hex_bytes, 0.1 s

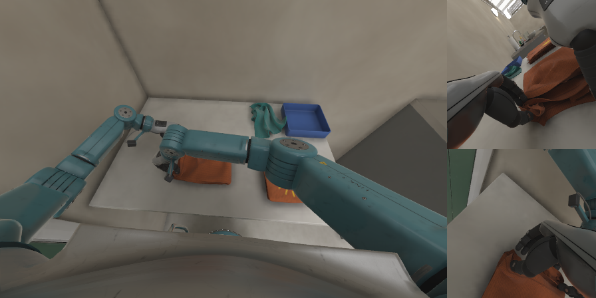R -195 523 251, 16 99 -2, -93 16 33, 23, tips 15 28 124, 21 66 125, 4 66 125. L -181 522 385, 35 94 -3, -92 33 -19, 23, tips 15 -28 125, 21 -66 125, 4 -66 125. Base. Head 5 56. Camera 1403, 0 83 56, 100 0 0

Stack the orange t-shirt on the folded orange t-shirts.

80D8287E27DB8147FEBFC8008008008008008008008008007D48137D77D27F47D7BFC800800800800800800800800800800800800800800
